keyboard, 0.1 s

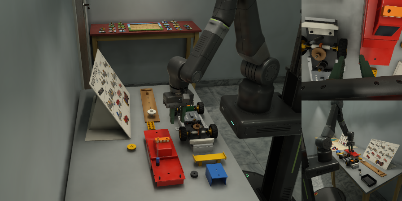R 107 665 1090, -1 100 0, -95 -1 -30, 32. Base. Camera 776, 0 47 88, 100 0 0

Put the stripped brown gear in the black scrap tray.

> d22 r3 w6 e2
